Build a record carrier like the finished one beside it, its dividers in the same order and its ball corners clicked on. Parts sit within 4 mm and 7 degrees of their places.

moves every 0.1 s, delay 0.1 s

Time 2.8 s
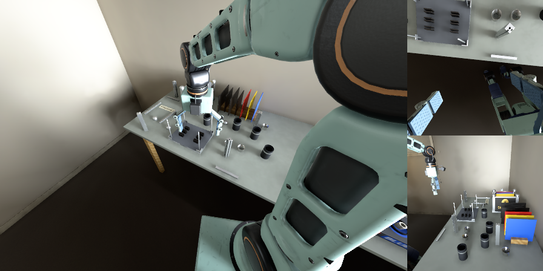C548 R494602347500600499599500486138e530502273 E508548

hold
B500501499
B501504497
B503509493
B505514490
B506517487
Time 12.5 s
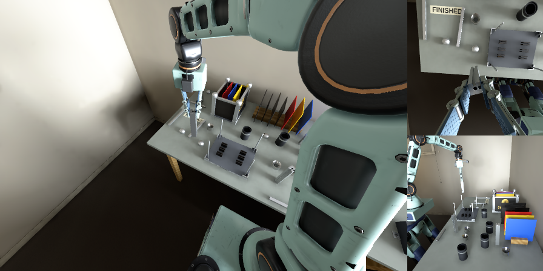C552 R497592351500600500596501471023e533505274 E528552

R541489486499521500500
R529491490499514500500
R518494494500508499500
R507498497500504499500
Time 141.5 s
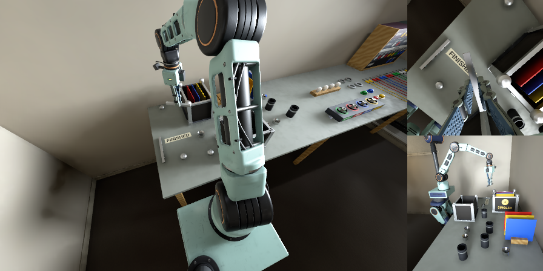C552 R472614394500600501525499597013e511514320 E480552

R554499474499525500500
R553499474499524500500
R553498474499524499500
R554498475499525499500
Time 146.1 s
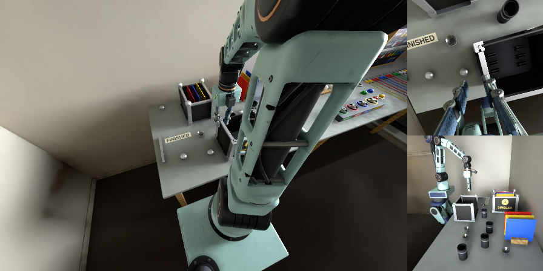C552 R515617363501600500594499534036e520501289 E480552

R440513496
R439514496
R441514496
R441513496500501501500
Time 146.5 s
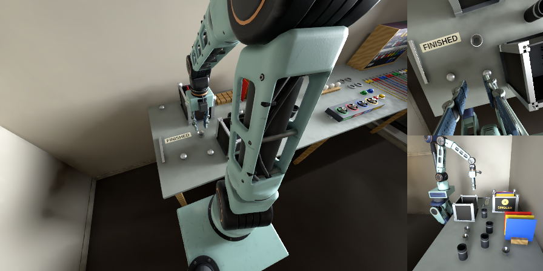C552 R489623361501600500594499533036e515503296 E480552

R440513496
R440514496
R440513496
R440513496500501501500
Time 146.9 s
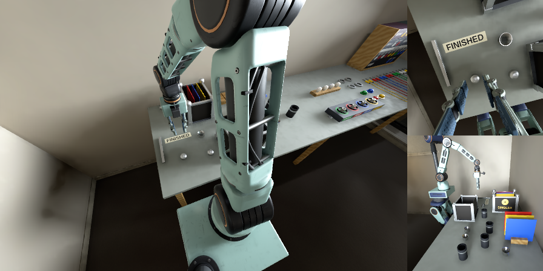C552 R463629360501600499595499532036e505507305 E480552

R444519496
R451528497
R465539498501500501500e474522523
R482550499
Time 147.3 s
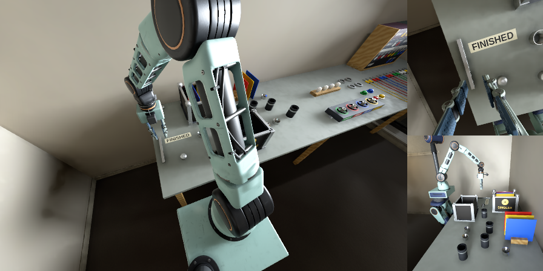C552 R440639358501600499595499531036e492516315 E480552

R495547500
R500533501
R501518501
R501508500
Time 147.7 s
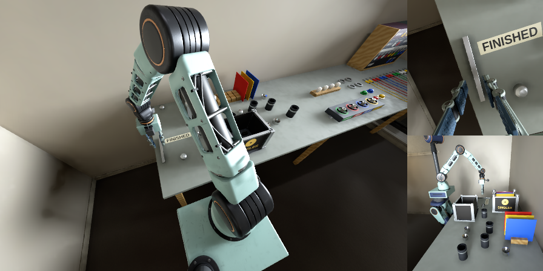C552 R437656358501600500595499531036e486523321 E480552

hold
hold
hold
R501506501
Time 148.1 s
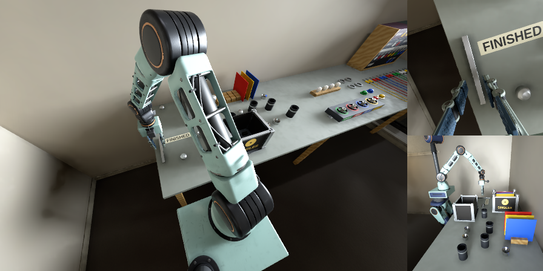C552 R437658358500600500595500531036e486523322 E480552

R501513502
R500522503
R500526503
R501522502
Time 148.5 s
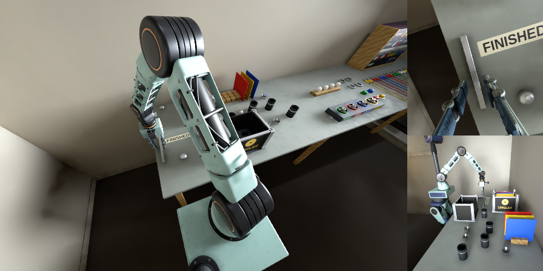C552 R437666359500600500595500531036e483528325 E480552

R500514501
R500506500
hold
R500500499
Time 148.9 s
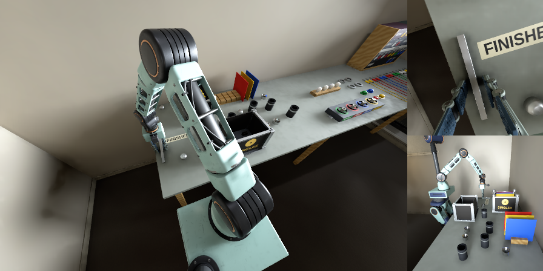C552 R437670359500600500595500531036e481530326 E480552

hold
R500500500500500500464
hold
hold
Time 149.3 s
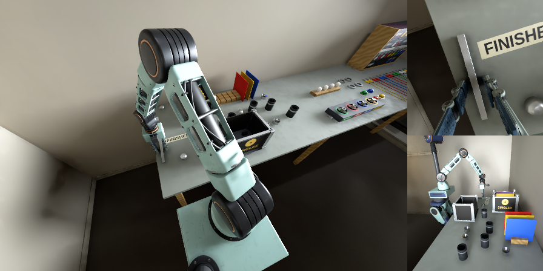C552 R437670359500600500595500531034e481530326 E480552

hold
hold
hold
R500499500
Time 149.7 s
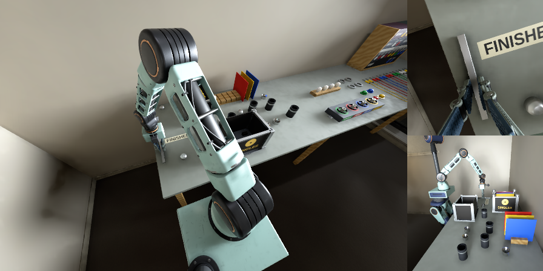C552 R437670359500600500595500531013e481530326 E480552

R500492500
R500481500
R500463500
R501449499
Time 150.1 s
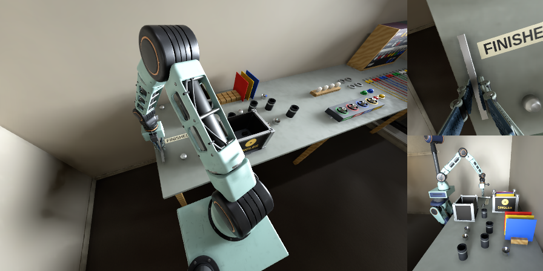C552 R437664359500600500595500531013e484525323 E480552

R501441499500501500500
R502440498499504500500
R507448494499513500500
R514460489499524500500
